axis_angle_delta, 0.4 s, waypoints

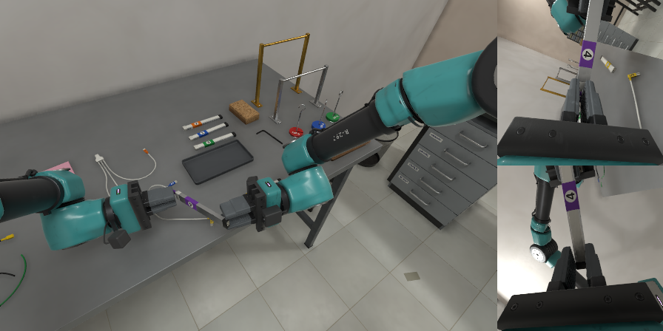R 547 84 139, -5 100 0, -24 -1 -97, 17. L 644 190 117, 4 -100 1, -23 -2 -97, 7. Camera 287 159 575, 63 -27 -73, -34 -94 5

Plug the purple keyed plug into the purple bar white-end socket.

right position: 0.2 0.1 0.0; rotation: -0.14 -0.09 -0.99 0.6; gripper: 0.0
left position: -0.9 -0.7 0.2; rotation: -0.33 0.01 -0.94 0.6; gripper: 0.0
